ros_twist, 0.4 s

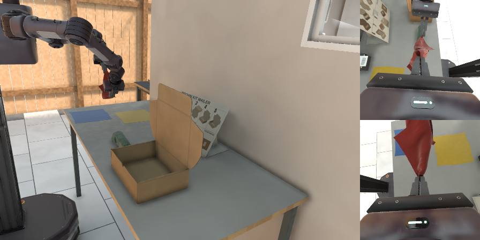R 499 -93 1049, 0 65 -76, 100 0 0, 3. L 510 91 1160, 0 -72 -70, -100 0 0, 2. Base. Camera 137 -1573 1461, 46 82 -34, 88 -47 6

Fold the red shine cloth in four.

right_twist: {linear: {x: 0.001, y: 0.000, z: 0.001}, angular: {x: 0.00, y: 0.00, z: 0.00}}
right_gripper: {position: 0.030}
left_twist: {linear: {x: 0.000, y: 0.000, z: 0.000}, angular: {x: 0.00, y: 0.00, z: 0.00}}
left_gripper: {position: 0.000}
cmd_vel: {linear: {x: 0.000, y: 0.000}, angular: {z: 0.000}}
